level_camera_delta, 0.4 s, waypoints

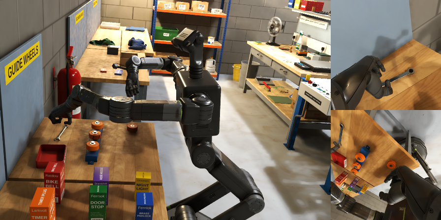R -131 588 1738, 10 0 -99, 0 100 0, 18, tips 15 24 124, 15 70 126, 6 43 74, -10 40 66, -22 39 59. L -440 732 1554, -2 99 17, 100 1 1, 16, tips 18 -25 107, 17 -69 107, 6 -43 74, -10 -40 66, -22 -39 60. Base. Camera 782, 4 36 93, 100 -10 0

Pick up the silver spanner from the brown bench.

R500501500t500500500i500500500m500500500r500500500l500500500 L499518499500503500501t500500500i500500500m500500500r500501500l500500500 B500500500
